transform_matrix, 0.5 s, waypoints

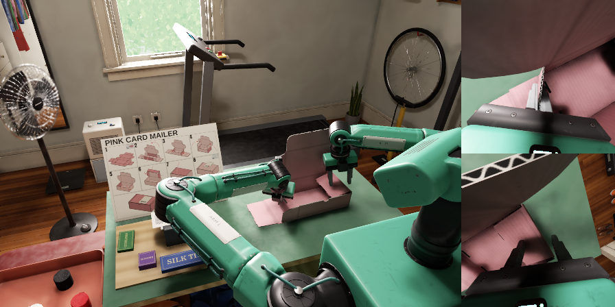R 584 -201 81, -4 -15 -99, -31 -94 15, 56. L 628 19 18, 39 -27 -88, -57 -82 0, 3. Base. Camera -248 456 844, 81 -23 -54, -28 -96 -2
right matrix: 0.951 -0.306 -0.042 0.584 -0.309 -0.939 -0.149 -0.201 0.006 0.155 -0.988 0.081; gripper: 0.056
left matrix: 0.723 -0.572 0.387 0.628 -0.506 -0.820 -0.268 0.019 0.471 -0.002 -0.882 0.018; gripper: 0.003
base: 0.000 0.000 0.000

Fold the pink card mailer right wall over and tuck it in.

right matrix: 1.000 0.030 0.002 0.594 0.030 -0.999 -0.012 -0.206 0.002 0.012 -1.000 0.039; gripper: 0.047
left matrix: 0.715 -0.568 0.407 0.634 -0.518 -0.822 -0.237 0.021 0.469 -0.041 -0.882 -0.001; gripper: 0.000
